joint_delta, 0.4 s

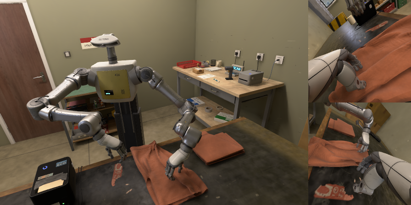R joints 75 32 -78 103 74 -47 8, 583 107 145, 0 0 -100, 17 99 0, 44, tips 14 21 134, 25 81 136, 7 81 135, -11 81 131. L joints 16 49 -8 98 74 -74 -39, 589 406 34, 0 0 -100, -57 82 0, 41, tips 14 -22 134, 25 -79 136, 7 -79 136, -12 -80 131. Torso joints 805. Base. Camera 1260 395 768, -90 -9 -42, -7 99 -8

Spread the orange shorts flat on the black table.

R500500500490499501494501t500500500i500499500m500500500r500500500 L498498498497498504496501t500499500i500500500m500500500r500500500 B500500500
